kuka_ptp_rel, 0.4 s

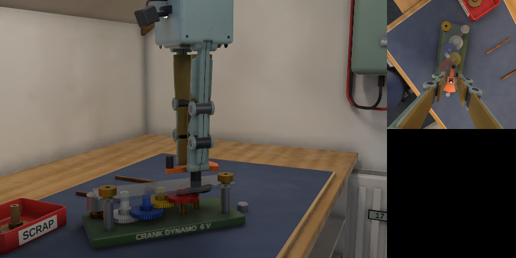R joints 11 47 93 0 40 121, 863 -155 118, 0 0 -100, 75 -66 0, 34. Torso joints 153. Camera 570 426 259, 44 -88 -16, -89 -45 0

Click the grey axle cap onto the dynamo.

PTP_REL {A1 2.28, A2 -2.81, A3 2.51, A4 0.03, A5 0.29, A6 -2.30}
GRIP(31.0)
